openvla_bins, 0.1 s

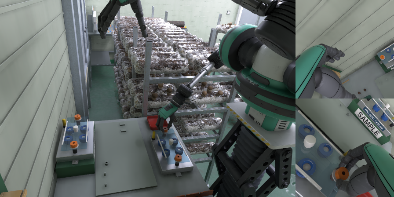R 91 158 1042, -6 88 47, -90 16 -41, 20, tips 14 28 124, 24 63 125, 7 63 125, -10 42 56, -22 41 51. L -66 -185 559, -6 87 48, 97 -6 22, 96, tips 15 12 123, 21 -106 124, 4 -106 125, -13 -107 122, -28 -104 102. Base. Camera 720, 6 -87 -48

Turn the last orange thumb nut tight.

128 128 128 125 164 148 13 128 128 128 128 128 128 128 128 128 128 128 128 128 128 128 128 128 128 128 128 128 255 128 128 128 128 128 128 128 128 128 128 128 128 128 128 128 128 128 128
